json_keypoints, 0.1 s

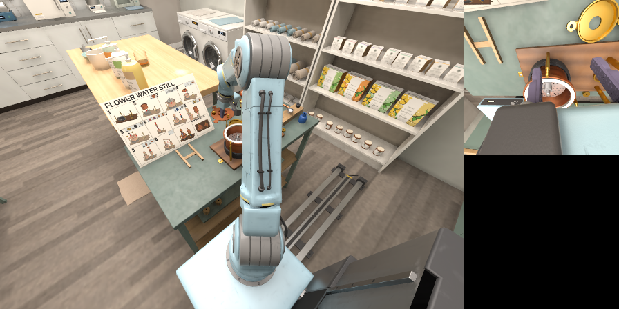R 540 -267 160, 17 6 -98, 13 -99 -4, 69. Base. Camera 0 134 643, 51 -43 -75, -65 -76 0
{"arm": {"points": [520.2, -275.0, 277.8, 534.7, -223.0, 161.7, 546.0, -311.6, 157.8]}, "base": [0.0, 0.0, 0.000]}

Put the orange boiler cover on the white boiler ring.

{"arm": {"points": [557.1, -305.6, 268.1, 578.0, -250.8, 154.2, 594.1, -338.7, 150.1]}}
